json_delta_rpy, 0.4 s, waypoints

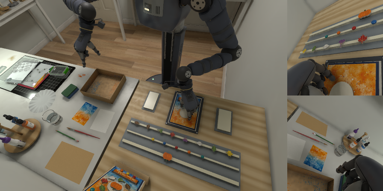R 481 -167 242, 0 0 -100, 100 0 0, 65, tips 15 -8 124, 15 99 126, 6 44 74, -10 40 66, -21 39 59. L 368 369 22, 1 2 -100, -58 -81 -2, 47, tips 15 -4 125, 15 -89 125, 6 -44 73, -10 -40 64, -22 -41 57. Base. Camera 726 445 705, -39 -41 -83, -60 79 -11

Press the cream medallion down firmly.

{"right": {"position": {"x": 0.1, "y": 0.0, "z": 0.0}, "rotation": {"roll": 0.3, "pitch": -0.3, "yaw": 0.0}, "grip": 0.68, "thumb": {"thumb_x": -0.2, "thumb_y": 0.7, "thumb_z": 0.3}, "index": {"index_x": -0.3, "index_y": 3.7, "index_z": -1.4}, "middle": {"middle_x": 0.0, "middle_y": 0.0, "middle_z": -0.8}, "ring": {"ring_x": -0.1, "ring_y": 0.1, "ring_z": -0.6}, "little": {"little_x": 0.3, "little_y": 0.0, "little_z": 0.1}}, "left": {"position": {"x": -0.5, "y": -0.9, "z": 4.3}, "rotation": {"roll": -0.2, "pitch": 0.2, "yaw": 0.0}, "thumb": {"thumb_x": 0.0, "thumb_y": -0.3, "thumb_z": 0.0}, "index": {"index_x": 0.1, "index_y": 0.6, "index_z": 0.0}, "middle": {"middle_x": 0.0, "middle_y": -0.1, "middle_z": 0.7}, "ring": {"ring_x": 0.0, "ring_y": 0.0, "ring_z": 2.4}, "little": {"little_x": 0.0, "little_y": 1.1, "little_z": 1.4}}}
